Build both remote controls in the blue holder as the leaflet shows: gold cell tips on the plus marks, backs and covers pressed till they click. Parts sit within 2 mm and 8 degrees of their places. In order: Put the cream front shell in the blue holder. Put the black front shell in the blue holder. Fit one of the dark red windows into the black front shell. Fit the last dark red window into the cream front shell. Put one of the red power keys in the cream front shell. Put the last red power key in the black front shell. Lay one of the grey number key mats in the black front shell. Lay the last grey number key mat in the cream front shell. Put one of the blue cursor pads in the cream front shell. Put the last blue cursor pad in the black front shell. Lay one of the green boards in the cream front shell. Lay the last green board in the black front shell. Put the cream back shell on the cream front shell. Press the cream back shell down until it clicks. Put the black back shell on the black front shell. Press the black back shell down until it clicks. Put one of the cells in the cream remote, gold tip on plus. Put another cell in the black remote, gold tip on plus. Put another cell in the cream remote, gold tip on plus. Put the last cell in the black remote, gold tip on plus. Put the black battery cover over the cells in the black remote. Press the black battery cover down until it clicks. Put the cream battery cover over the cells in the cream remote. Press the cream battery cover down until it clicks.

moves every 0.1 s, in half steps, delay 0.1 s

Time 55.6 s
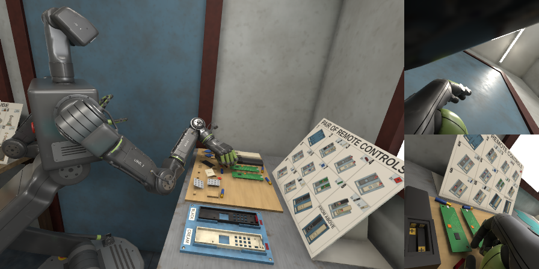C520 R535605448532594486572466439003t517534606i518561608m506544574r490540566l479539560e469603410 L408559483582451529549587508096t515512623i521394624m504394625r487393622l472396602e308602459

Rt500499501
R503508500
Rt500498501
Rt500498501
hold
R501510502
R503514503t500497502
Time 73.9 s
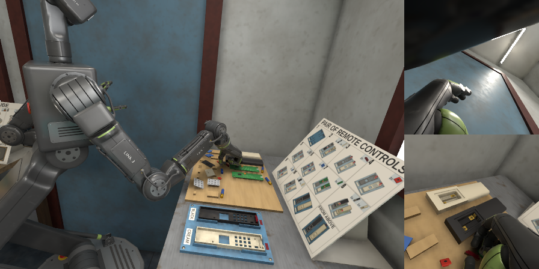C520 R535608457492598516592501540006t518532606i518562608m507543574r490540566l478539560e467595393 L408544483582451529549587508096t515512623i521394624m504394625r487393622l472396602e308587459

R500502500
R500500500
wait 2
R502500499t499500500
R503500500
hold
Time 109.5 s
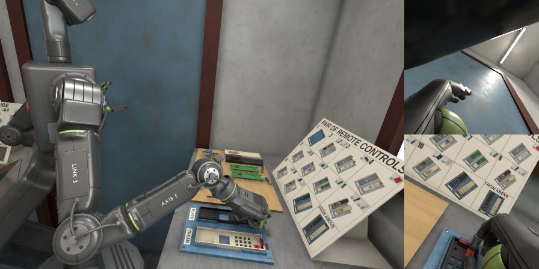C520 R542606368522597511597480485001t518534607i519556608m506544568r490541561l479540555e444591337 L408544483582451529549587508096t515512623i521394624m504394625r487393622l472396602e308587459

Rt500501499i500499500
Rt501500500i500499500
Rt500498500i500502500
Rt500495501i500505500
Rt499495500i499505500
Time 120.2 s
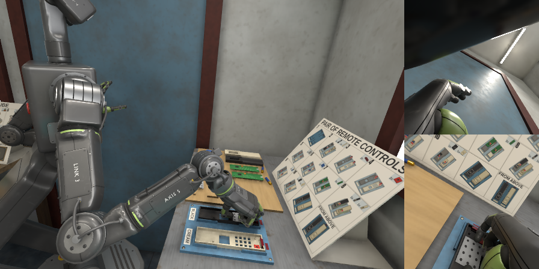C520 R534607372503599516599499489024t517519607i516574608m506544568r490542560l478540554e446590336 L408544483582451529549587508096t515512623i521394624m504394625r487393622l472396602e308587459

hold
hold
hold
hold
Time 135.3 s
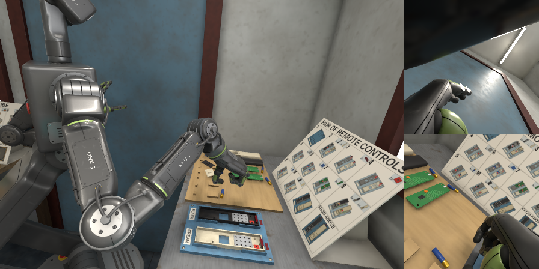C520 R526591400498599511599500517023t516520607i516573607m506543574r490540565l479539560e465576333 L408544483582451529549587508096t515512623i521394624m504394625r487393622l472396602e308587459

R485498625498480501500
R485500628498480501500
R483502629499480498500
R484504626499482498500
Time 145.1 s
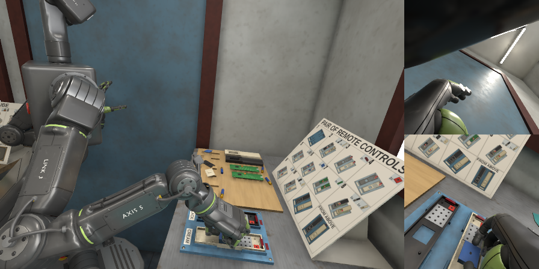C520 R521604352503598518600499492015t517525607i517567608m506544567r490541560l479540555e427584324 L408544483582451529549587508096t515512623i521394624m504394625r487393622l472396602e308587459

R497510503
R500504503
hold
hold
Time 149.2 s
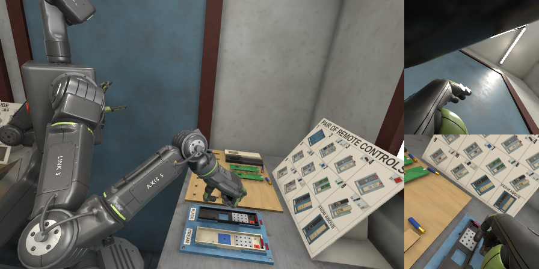C520 R519593379497599515599501511024t516520606i517574607m506543574r490540566l479539559e449576323 L408544483582451529549587508096t515512623i521394624m504394625r487393622l472396602e308587459

R497492639499468498500
R497494633499470498500
R499496632497472500500e588500569
R499498635499472498500e576526595
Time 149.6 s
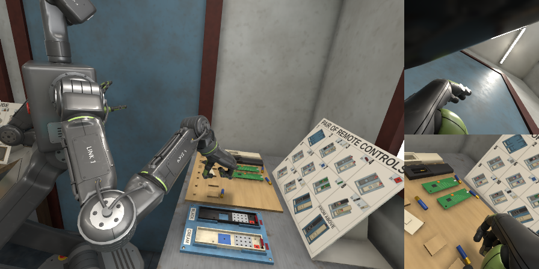C520 R519592408494599511594502533024t516520606i517574607m506543574r490540566l479539559e469571333 L408544483582451529549587508096t515512623i521394624m504394625r487393622l472396602e308587459

R497500639499470498500e564536612
R495502640497468497500
R495504640497468497500
R495506640499470498500
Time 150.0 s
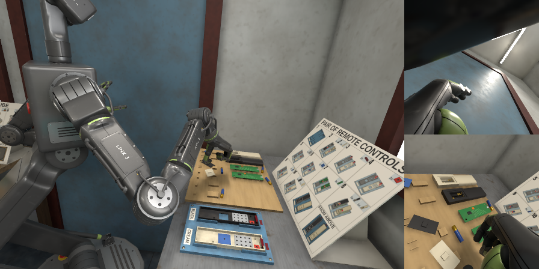C520 R518592437493599507584502554024t516520606i517574607m506544574r490540566l479539559e482578358 L408544483582451529549587508096t515512623i521394624m504394625r487393622l472396602e308587459

R495508640499470498500
R497512639499468496500
R496514637499470496500
R495518624499472496500
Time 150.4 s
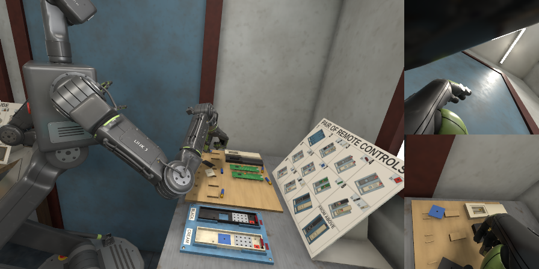C520 R517594466493600504570502572024t516520606i517574607m506544574r490540566l479539559e487578384 L408544483582451529549587508096t515512623i521394624m504394625r487393622l472396602e308587459

R495524606500476497500
R498530574502484499500
R499530544502490499500
R499520520
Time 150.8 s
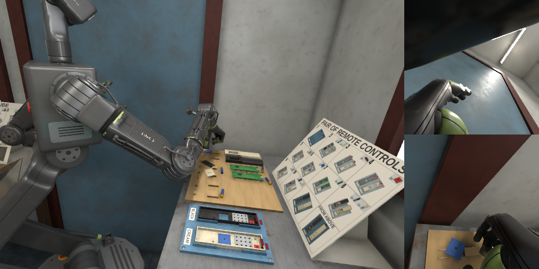C520 R516600486494600501558502581024t516520606i517574607m506544574r490540566l479539559e486576397 L408544483582451529549587508096t515512623i521394624m504394625r487393622l472396602e308587459

R498508504
hold
hold
hold
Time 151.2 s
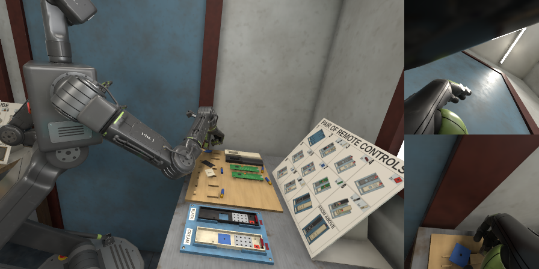C520 R516602487494600502557502582024t516520606i517574607m506544574r490540566l479539559e485577397 L408544483582451529549587508096t515512623i521394624m504394625r487393622l472396602e308587459

hold
hold
R500500497
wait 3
R491512505
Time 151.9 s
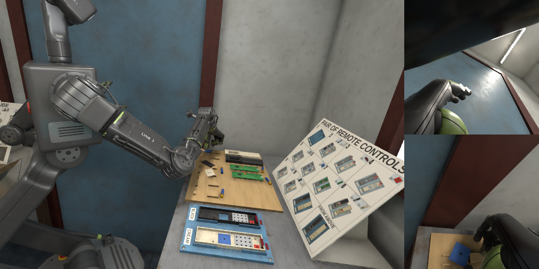C520 R516602487494600502557501582024t516520606i517574607m506544574r490540566l479539559e485577397 L408544483582451529549587508096t515512623i521394624m504394625r487393622l472396602e308587459

R487524509502500499500
R490526506
R497518503
R502510499
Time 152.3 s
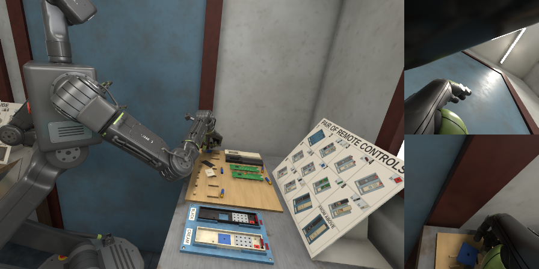C520 R514607488495600503557501582024t516520606i517574607m506544574r490540566l479539559e483579397 L408544483582451529549587508096t515512623i521394624m504394625r487393622l472396602e308587459

R502504499
hold
R500500500
hold
hold
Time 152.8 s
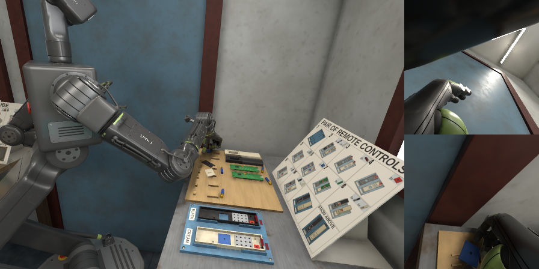C520 R515608488495600503557501582024t516520606i517574607m506544574r490540566l479539559e483580397 L408544483582451529549587508096t515512623i521394624m504394625r487393622l472396602e308587459

R500500500
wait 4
Rt501510500i501489500
Rt500501500i500498500
Rt500502500i500497500
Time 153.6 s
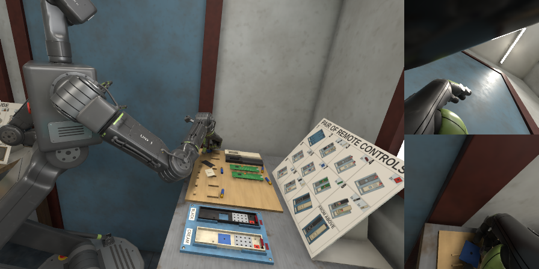C520 R515608488495600503557501582016t517525607i517568608m506544574r490540566l479539559e483580397 L408544483582451529549587508096t515512623i521394624m504394625r487393622l472396602e308587459

Rt500497500i500499500
Rt500501499i500495499m500500498r500500498l500500499
Rt501503500i501496500m500500501r500500501l500500501
Rt501504500i501496500m500500501r500500501l500500501
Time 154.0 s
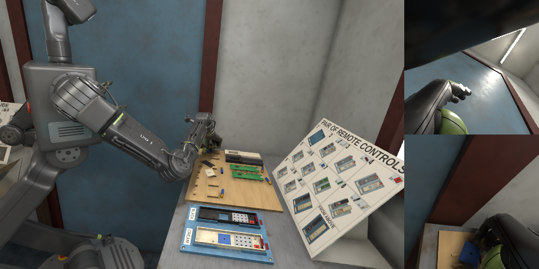C520 R515608488495600503557501582016t517523606i517566607m506543573r490540565l478539559e483580397 L408544483582451529549587508096t515512623i521394624m504394625r487393622l472396602e308587459

Rt500501500i500499500
Rt500502499i500498499m500500498r500500498l501500498
Rm500500497r500500497
Rt500503499i500496499m500500497l501500497
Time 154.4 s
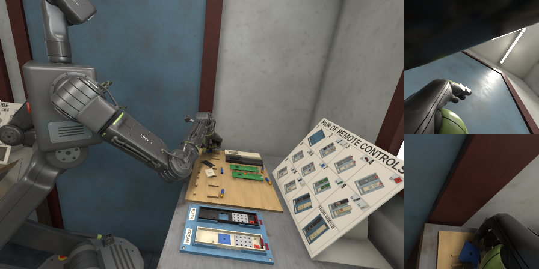C520 R515608488495600503557501582016t517524607i517567608m506543572r490540564l479539558e483580397 L408544483582451529549587508096t515512623i521394624m504394625r487393622l472396602e308587459

Rm500500497r500500497l500500497
hold
Rm500500497r500501498l500501498
hold
R500498500
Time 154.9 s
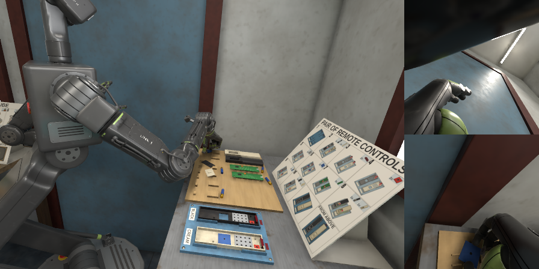C520 R515608488495600503557500582015t517525607i517567608m506544568r491541561l479540555e483580397 L408544483582451529549587508096t515512623i521394624m504394625r487393622l472396602e308587459

R500492500r499501499
R500484503
R498478501
R497474503
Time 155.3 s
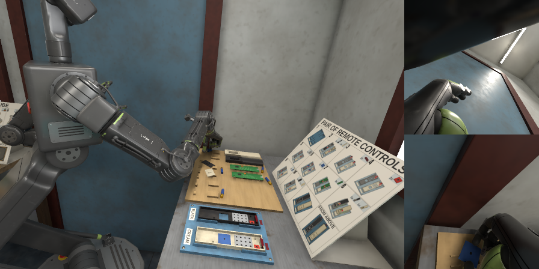C520 R514605489495600503557501582015t517525607i517567608m506544568r490541560l479540555e484579397 L408544483582451529549587508096t515512623i521394624m504394625r487393622l472396602e308587459

R498480501
R498490501
hold
hold
R502478475500506500500
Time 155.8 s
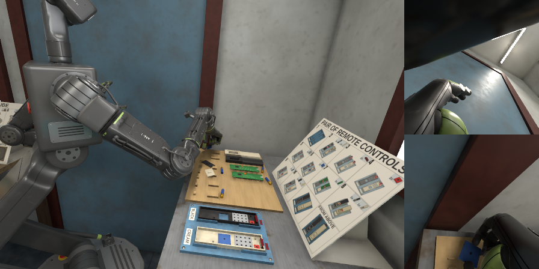C520 R514603489495600503557501582015t517525607i517567608m506544568r490541560l479540555e484578398 L408544483582451529549587508096t515512623i521394624m504394625r487393622l472396602e308587459

R503460446501514502500
R507458411503522503500
R507468384503528503500
R510476372503532503500
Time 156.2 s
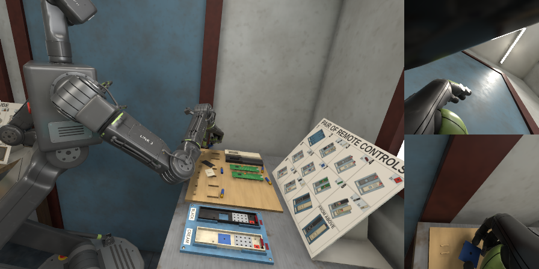C520 R515595475495600505567500574015t517525607i517567608m506544568r490541560l479540555e485579384 L408544483582451529549587508096t515512623i521394624m504394625r487393622l472396602e308587459

R508484370503534503500
R508490370503534503500
R508492370501534504500
R508496370503532503500
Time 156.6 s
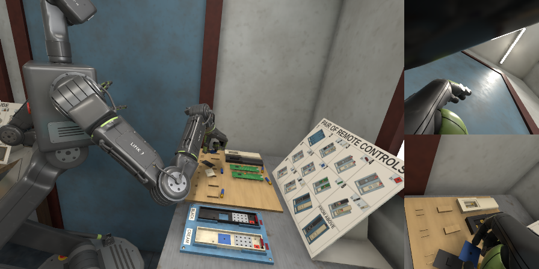C520 R517592447495599509583499555015t517525607i517567608m506544568r490541560l479540555e481580361 L408544483582451529549587508096t515512623i521394624m504394625r487393622l472396602e308587459

R508498370503532503500e462474381
R510502369503534503500
R510502372504534502500
R508506373504534502500e428468401
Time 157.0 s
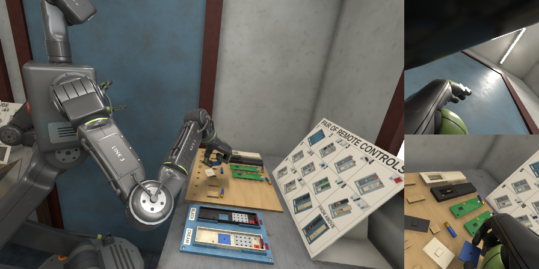C520 R519592418496599513595499532015t517525607i517567608m506544568r490541560l479540555e470573335 L408544483582451528549587508096t515512623i521394624m504394625r487393622l472396602e308587459

R509510374503532503500e418486423
R509514374501532502500e407510446
R509520377503532500500e403524466
R509528386503530500500
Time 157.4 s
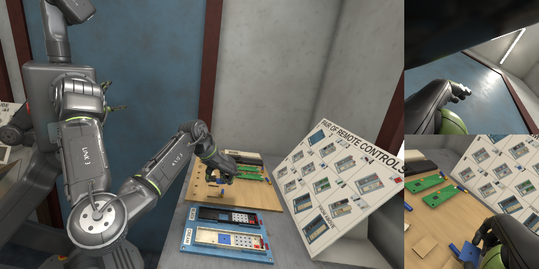C520 R521594391499598517600499509015t517525607i517567608m506544568r490541560l479540555e451574322 L408544483582451528549587508096t515512623i521394624m504394625r487393622l472396602e308587459

R508536403500526500500
R505542439500518500500
R503542473
R502526493
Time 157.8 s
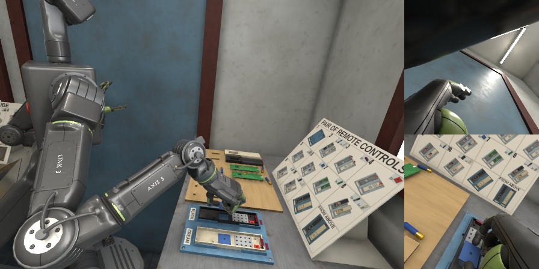C520 R522602373502598519600499493015t517525607i517567608m506544568r490541560l479540555e438579322 L408544483582451529549587508096t515512623i521394624m504394625r487393622l472396602e308587459

hold
R500500503497502500500
hold
hold
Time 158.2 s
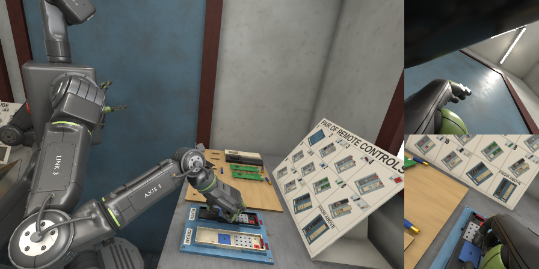C520 R522604373503598518600499492015t517525607i517567608m506544568r490541560l479540555e438579322 L408544483582451529549587508096t515512623i521394624m504394625r487393622l472396602e308587459

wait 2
R501498504
hold
R501498504
hold
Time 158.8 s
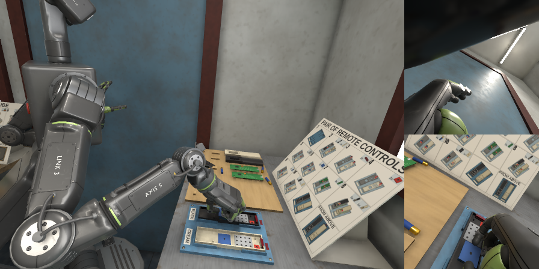C520 R522604373503598518600499492015t517525607i517567608m506544568r490541560l479540555e438579322 L408544483582451529549587508096t515512623i521394624m504394625r487393622l472396602e308587459

hold
hold
R500504503500500503500
R500510503500500506500
R500510503
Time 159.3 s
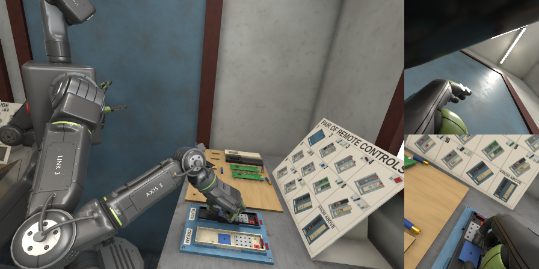C520 R522605373500598518600501492015t517525607i517567608m506544568r490541560l479540555e439579322 L408544483582451529549587508096t515512623i521394624m504394625r487393622l472396602e308587459

hold
R500500503
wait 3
R500500503497500497500
R500502503
